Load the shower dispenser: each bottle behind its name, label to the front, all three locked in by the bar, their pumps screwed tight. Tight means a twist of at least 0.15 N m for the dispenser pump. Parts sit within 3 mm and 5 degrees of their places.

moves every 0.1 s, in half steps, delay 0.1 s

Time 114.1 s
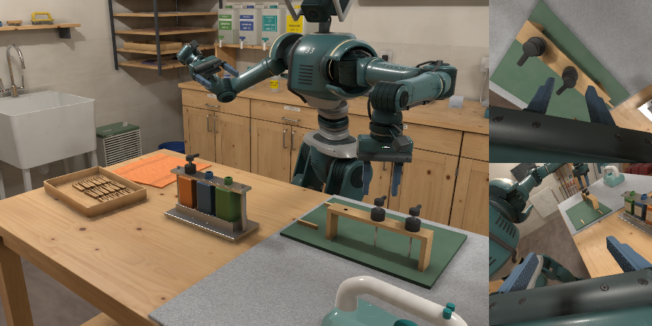C520 R481564642565531431424521438110e477590732 L575602485499600500401499513051e623550542

L501524501
L501540501
L501550501
L500546500
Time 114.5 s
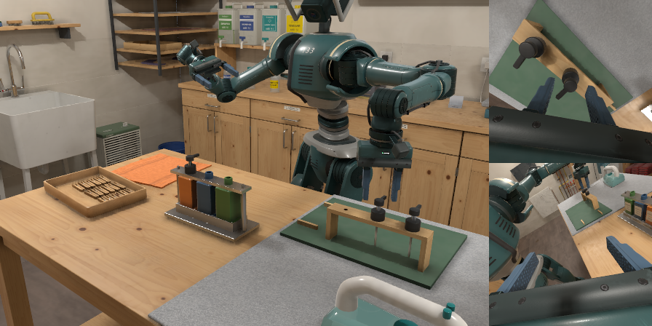C520 R481564642565531431424521438110e477590732 L576607485499600500401499513051e623550542

L500534500
L500520500
L500510500
hold
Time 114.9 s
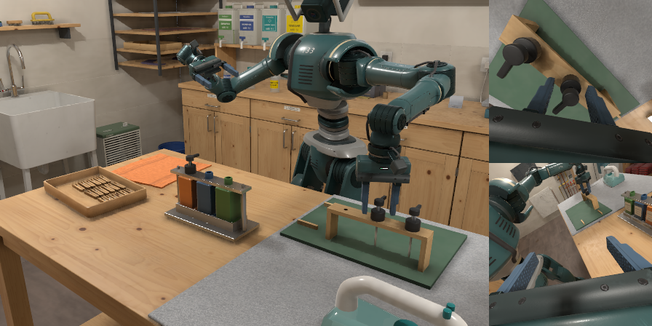C520 R481564642565531431424521438110e477590732 L576615485499600501401499513051e622550542

hold
L500500500500500500471
hold
hold
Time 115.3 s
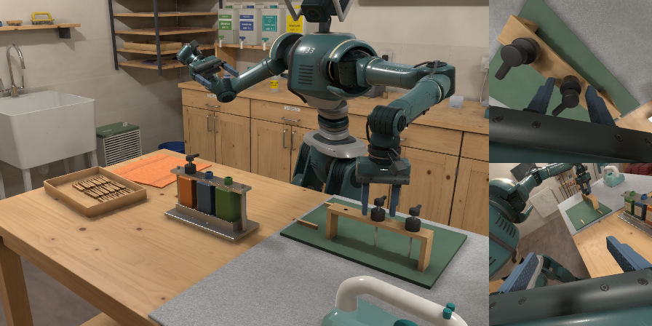C520 R481564642565531431424521438110e477590732 L576615485499600500401499513046e622550542

hold
hold
hold
L500498500
L500488500
